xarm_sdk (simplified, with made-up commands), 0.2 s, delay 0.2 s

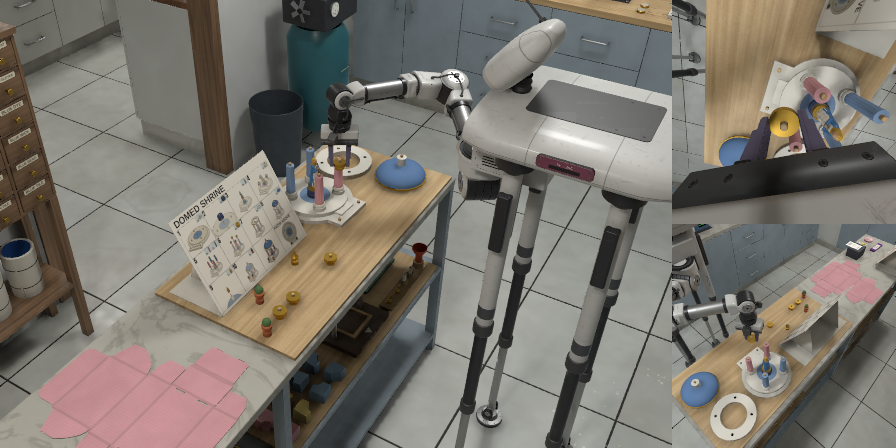R 685 10 213, -1 1 -100, 86 51 -1, 38. Base. Camera -306 1683 1477, 41 -68 -61, -86 -52 0
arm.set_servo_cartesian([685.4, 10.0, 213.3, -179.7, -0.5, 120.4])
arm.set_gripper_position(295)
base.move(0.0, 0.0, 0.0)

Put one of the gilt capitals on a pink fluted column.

arm.set_servo_cartesian([727.0, -55.9, 237.9, -179.7, -0.2, 120.4])
arm.set_gripper_position(0)
base.move(0.0, 0.1, 0.0)
